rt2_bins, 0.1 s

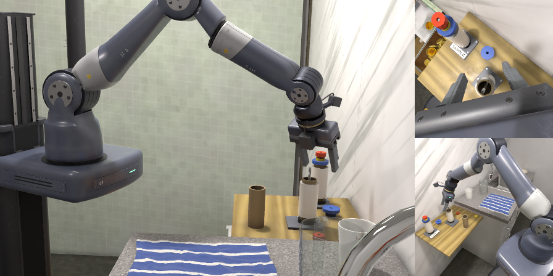R 629 248 155, 8 45 -89, 98 -19 0, 68. Base. Camera 942 -938 476, -46 86 -21, 88 47 1

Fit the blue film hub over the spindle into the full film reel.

0 132 135 122 120 129 137 97 128 128 128
